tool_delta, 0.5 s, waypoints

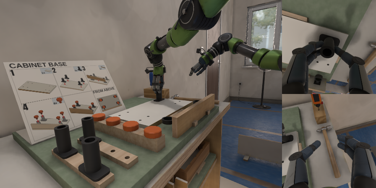R 328 70 983, -40 71 59, 79 -6 61, 43, tips 0 -31 145, 12 30 146, -12 30 146. L 97 154 900, -3 100 -6, 50 7 87, 23, tips 0 19 144, 12 -21 147, -12 -21 146. Base. Camera 1077, -1 18 98, 100 6 0

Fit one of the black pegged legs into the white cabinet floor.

R500500501500500500501t500500500i500501500m500501500 L500500496500500500509t500505500i500495500m500496500 B500500500
